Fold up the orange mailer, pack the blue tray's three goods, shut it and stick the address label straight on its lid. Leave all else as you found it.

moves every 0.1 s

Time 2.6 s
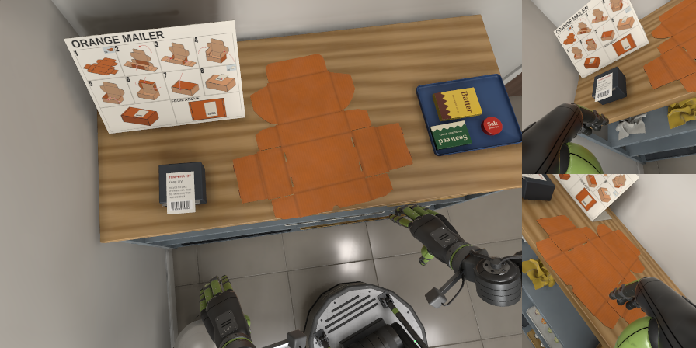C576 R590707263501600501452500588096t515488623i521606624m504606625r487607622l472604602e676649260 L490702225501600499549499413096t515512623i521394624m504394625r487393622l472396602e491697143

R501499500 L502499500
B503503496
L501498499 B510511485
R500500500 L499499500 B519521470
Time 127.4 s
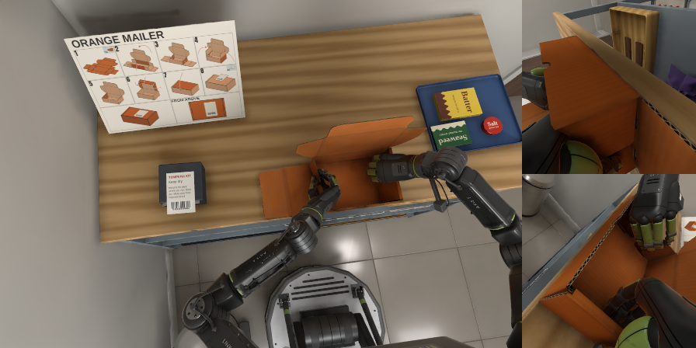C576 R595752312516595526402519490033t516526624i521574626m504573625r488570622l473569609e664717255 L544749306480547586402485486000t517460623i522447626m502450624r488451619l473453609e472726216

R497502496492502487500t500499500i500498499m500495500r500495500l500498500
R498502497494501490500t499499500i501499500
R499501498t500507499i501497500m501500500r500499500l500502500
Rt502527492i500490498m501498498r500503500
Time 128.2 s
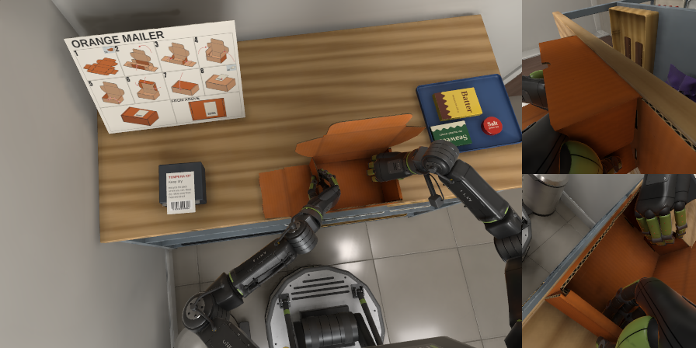C576 R597752311527594519405529490014t515537621i521565624m504566624r488565621l473570609e659714259 L544749306480547586402485486000t517460623i522447626m502450624r488451619l473453609e472726216

R495500497500500500500t506537480i499479493m500488496r501492498l500497500
Rt506530483i499484494m501492498r500496499l500495500
Rt506531483i499483494
Rt506532482m500493498l500497500
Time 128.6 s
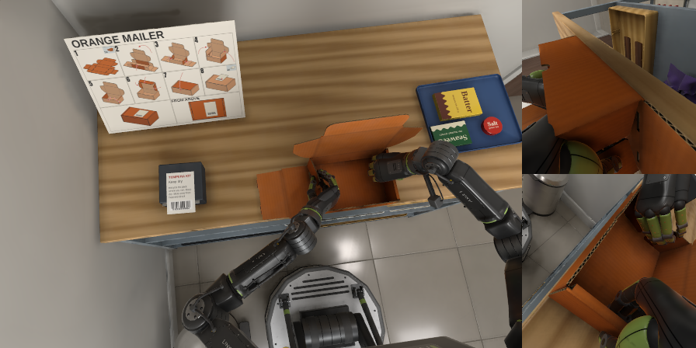C576 R596752311527594519405529491005t515541621i520560623m505561623r488561620l473565609e659714259 L543749306480546586402485486000t517459623i522447626m502450624r488451619l473453609e471726215

R496499499500500501500t507534481i500482493m500492497r500497499l500497500
R498499499499499507500m500491497
R500499499498497514500l500498500
R501499499498496518500
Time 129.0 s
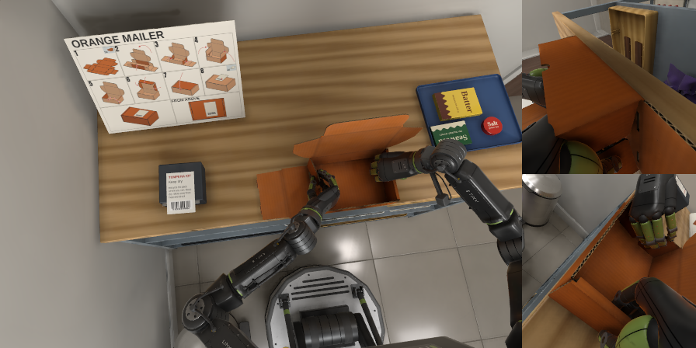C576 R597752311513598517402516487004t515542621i521561624m504561624r488561620l472562609e662716257 L543749306480546586402485485000t517459623i522447626m502450624r488451619l473453609e471726215

R502498499498497519500i499481492m501490496r500496499
R502498500498497519500
R502498500498497519500t506530482i498480491m500488494r500495498
R502498500498498519500t506530483i498479491m500488494r501494498l500497499
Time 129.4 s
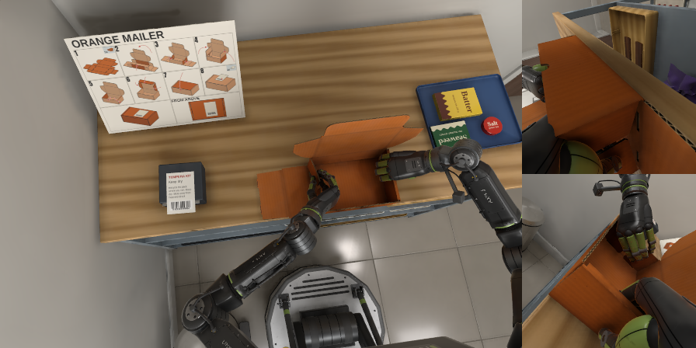C576 R598752311486598513402488483003t516544620i521562624m504562624r487562621l472564609e666719251 L543749306480546586402485486000t517459623i522447626m502450624r488451619l473453609e471726215

R502498501498498518500
R501498502499499512500
R500498501t505528484m500488493r500493497l501495499
hold
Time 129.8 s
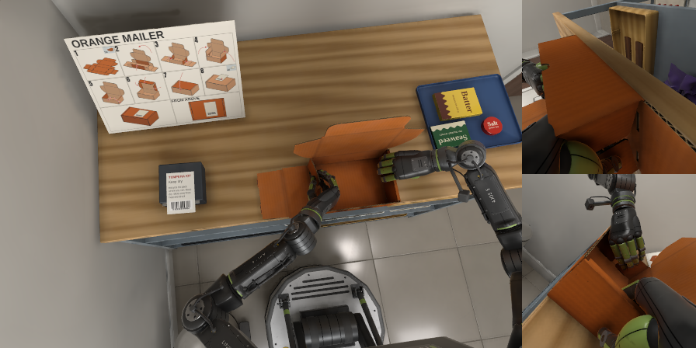C576 R598752311473596510405476481003t517544621i524561625m504561624r488562621l473564609e666722249 L543749306480546587402485486000t517459623i522447626m502450624r488451619l473453609e471726215

hold
R499497501507503498500
R498498500513505495500t503522489i496484493m501490494r501494498l500496499
R497498500515506494500t502514494i496488495m501491495r501495498
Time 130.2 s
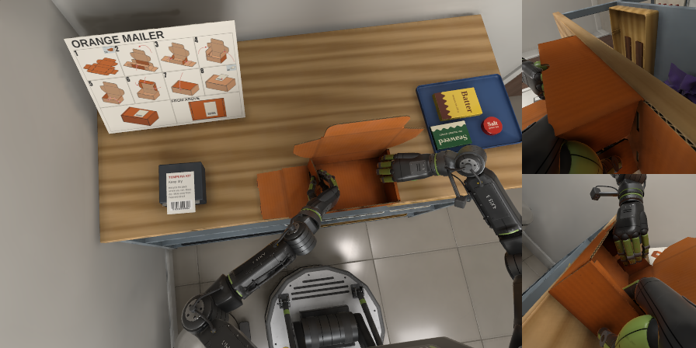C576 R597752311480595523403484482003t517543621i523561625m504562624r488563621l473564609e669722247 L543749306480545587402485486000t517459623i522447626m502450624r488451619l473453609e471726215

R496499501515506493500t501510497i496490496m501492496
R496499501515506492500t501507498i498492497m500493496r500495498l501497499
R497500501515506492500t501507498i499494498m500494497r500496499
R498500501515506492500t501507498i500497499m500495497r500497499l501499500
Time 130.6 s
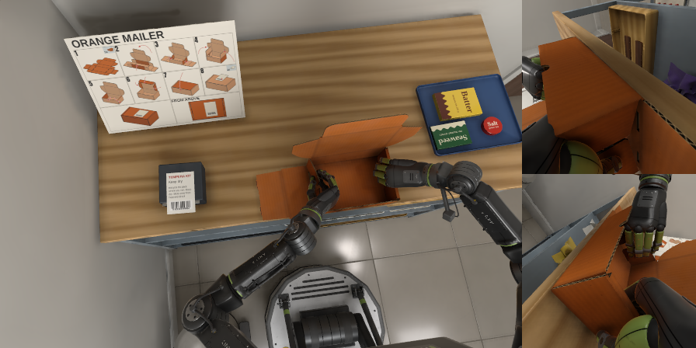C576 R596752312494589545401500488006t517540623i520560624m504561623r488562621l473562609e672722244 L543749306480546587402485485000t517460623i522447626m502450624r488452619l473453609e472726215

R498500501516505493500t500508498m500494498l501500500
R499500502517504497500t500508498m500495498l500501500
R500501503518502500500t499507498l499501500
R501502504517501502500
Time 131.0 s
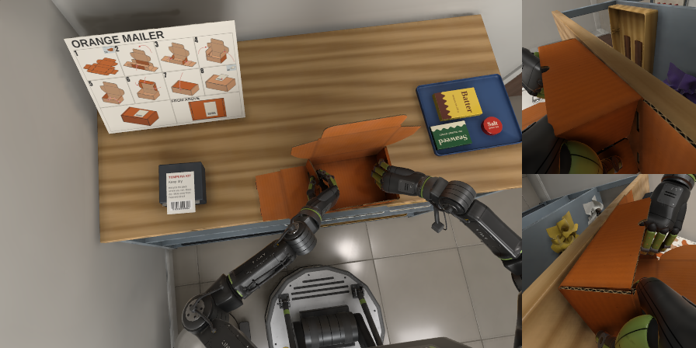C576 R595751313499575566400505492006t517540623i521560624m504561623r488562621l473563609e674725239 L543749306479546586402485485000t517460623i522447626m502451624r488452619l473453609e472726215

R501503505516501502500i500497500l499501500
R502505505514501502500
R502507504511501501500
R502510503508500500500t498507497
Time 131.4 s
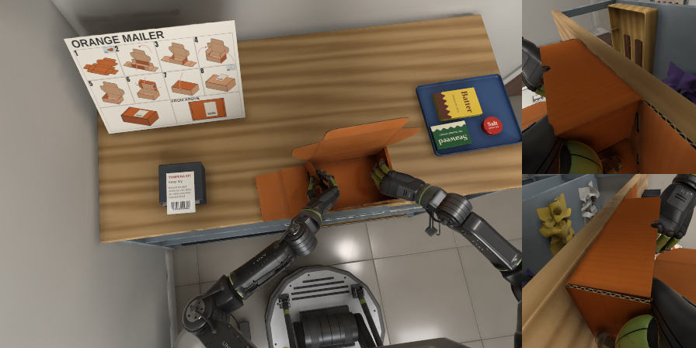C576 R595751314497563578400504494006t518540623i521560625m504561623r488562621l473564609e675728232 L543749306479545587402485484000t517460623i522447626m502451624r488452619l473453609e472726215

R503513502507500500500
R503515502t499510496i500496499m500498501r499500500
R503516502505500500500
hold
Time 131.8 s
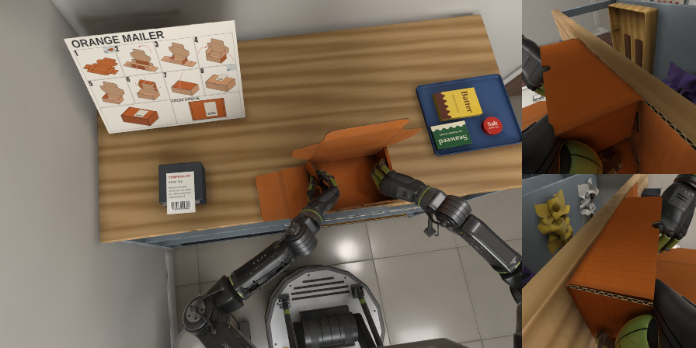C576 R595751314497561579400503494006t517539623i521560625m504561625r487562621l473564609e675729231 L543749306479545587402485484000t517460623i522447626m502451624r488452619l473453609e472727215

hold
R502514504502497500500t500515495i499494498m500496499 L497505501t503471485i498519491m502506496
R501511505500496500500t501526487i499487495m501493497r501497499l500499500 L497497501t501490497i499507498m501502499
R500507506500496501500t503535480i499482492m501490495r501496499 L498496502t500501500i500499500m500499500r500499500l500499500
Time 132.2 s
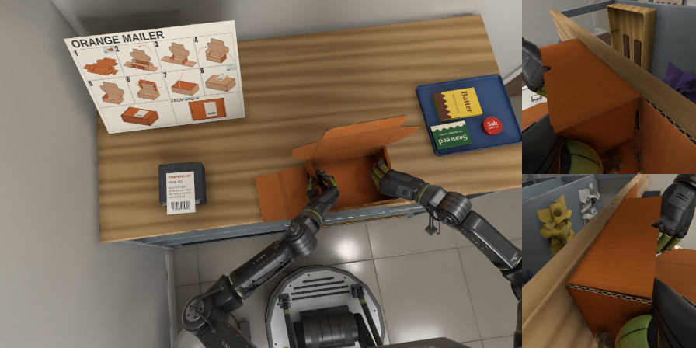C576 R595751314496565576400503492005t517540623i521559624m504560624r488562621l473564609e676728233 L542748306478545587403484484000t519460624i521446627m503450624r488452619l473453609e472726215

R500503506499495501500m501490496 L499497502t499503500i501497500m499497500r500496500l500497500
R499500505498495501500l500499500 Lt497504500i501493501m499495500r500494500l499495500
R498497503497495502500r500496499 L499498500t497500499i500496499m500496500r500497501l499493500
R499497501t504534480l500499500 L499491496t497506499i500491499m499491500r500491502l499487501
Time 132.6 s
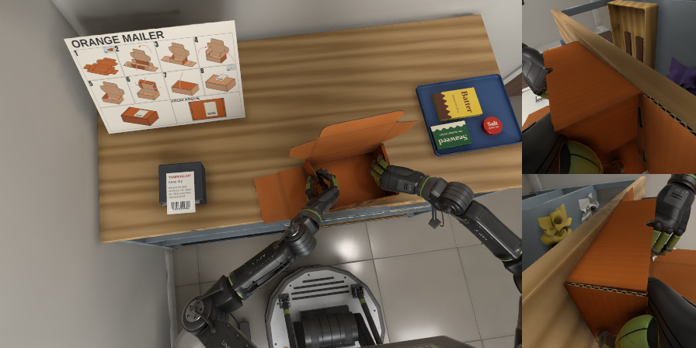C576 R594751317491568573401502486004t517541623i520559624m505561624r488562621l473563609e676725237 L542747306479542588403484484006t517465624i521443627m502445624r488447620l472446609e472727214

L500483493t497520500i500481498m500485501r499480502l500476501
L501479492t498527500i500476499m500481501r499474501l500475501
L501478493t499516501m500486501
L499479493500500498500m502487500r500490500l500491499
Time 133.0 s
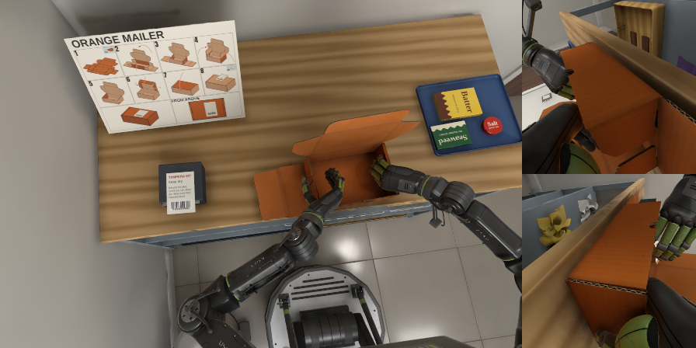C576 R594751317490568573401502486004t518541623i520559624m505560624r488560621l473562609e676725237 L543738304480541589402485485052t515489624i521419625m502425625r487420621l472419610e470724215

L497480492499500496500t500499500i500498500
L493481491496500491500
L489483489493499486500
L485487489493499483500
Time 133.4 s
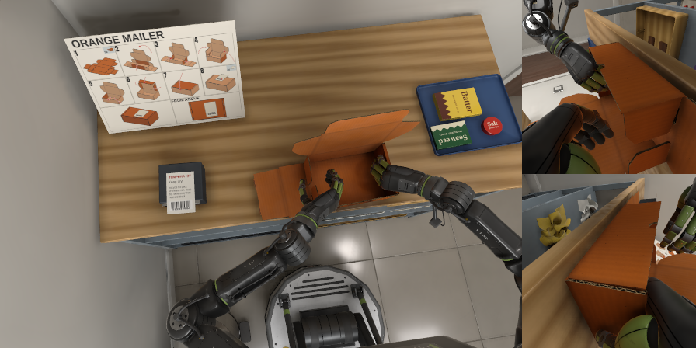C576 R594751317490568573401501486004t518541623i520559624m505560624r488560621l473562609e676725237 L539731299486550586401500484054t515487624i521418625m504418625r487418621l472416609e464720213

L483491489493499483500
L481494489492499483500
L480497489492499483500
L480499490493499484500
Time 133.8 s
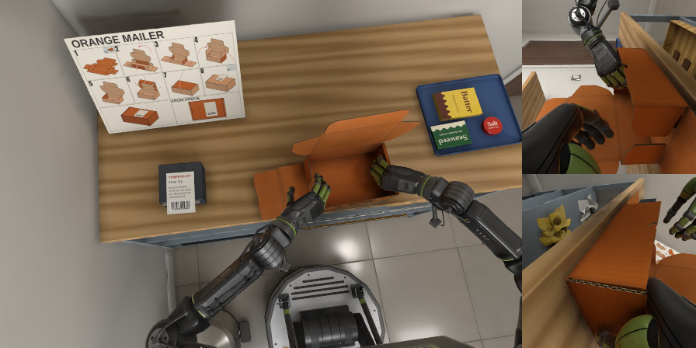C576 R594751317490568573401501486004t518541623i520559624m505560624r488560621l473562609e676725237 L531729295500561579405524481054t515487624i521418625m504418625r487418621l472416609e455713203

L480499491493499484500
L480500491493499484500
L481502492493499484500
L485502495494500488500
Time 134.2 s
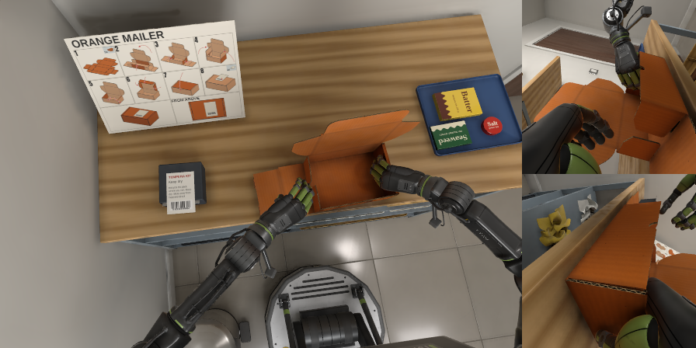C576 R594751316490568573401502486004t518541623i520559624m505560624r488560621l473562609e676725237 L524730291514567573413544476054t515487624i521418625m504418625r487418621l472416609e448702194

L490501497496500492500
L494500497497500494500e495487498
L493501497497499495500e498495496
L493501497497499495500e500505492
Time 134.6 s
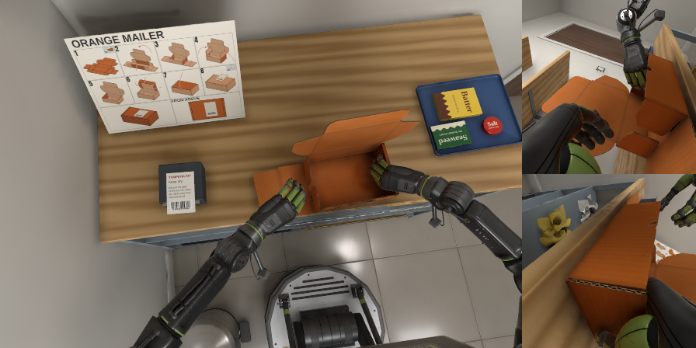C576 R594751317490568573401502486004t518541623i520559624m505560624r488560621l473562609e676725237 L520731290520569570418551473054t515487624i521418625m504418625r487418621l472416609e445695193

L492502497497499493500e503515488
L488504496496500490500e506524482
L483504496494499487500
L481506496493499484500
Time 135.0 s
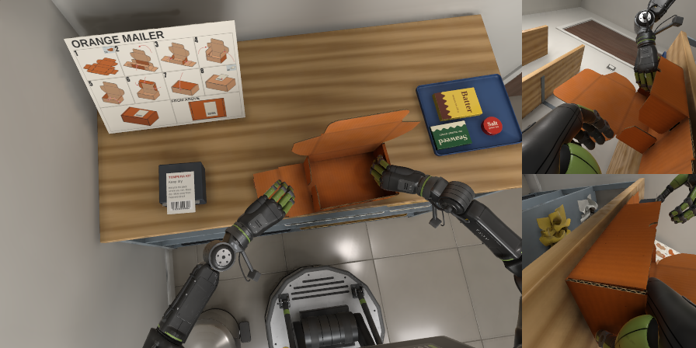C576 R594751317490568573401502486004t518541623i520559624m505560624r488560621l473562609e676725237 L514733288531569565428562468054t515487624i521418625m504418625r487418621l472416609e448703185

L480507497493499483500
L479508497493499483500
L480509498493499484500e516528488
L482511498493499484500e520531491
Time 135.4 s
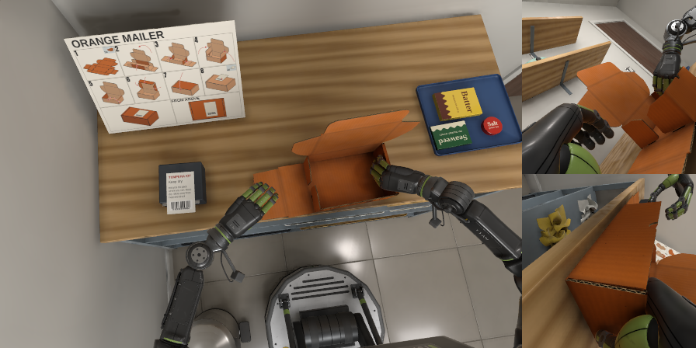C576 R594751317490568573401502486004t518541623i520559624m505560624r488560621l473562609e676725237 L506737287548565559446575461054t515487624i521418625m504418625r487418621l472416609e454715179

L483513498493499484500e521529493
L488516498494499488500e520526497
L494518498496499493500e518522499
L498512499e511512500
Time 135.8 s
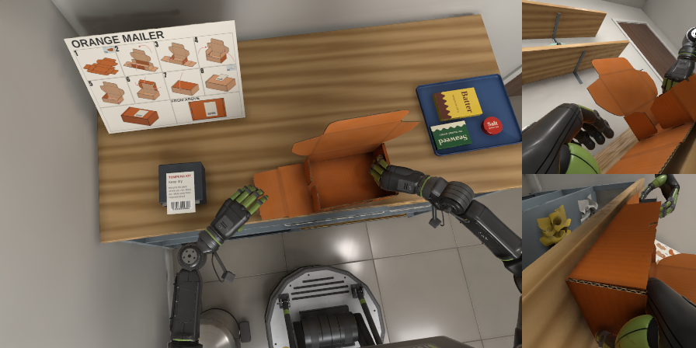C576 R594751317490568573401502486004t518541623i520559624m505560624r488560621l473562609e676725237 L501744286558561555460579454054t515487624i521418625m504418625r487418621l472416609e463727177

hold
L501499500500500500500
hold
hold
Rt502533481i500481492l500499500
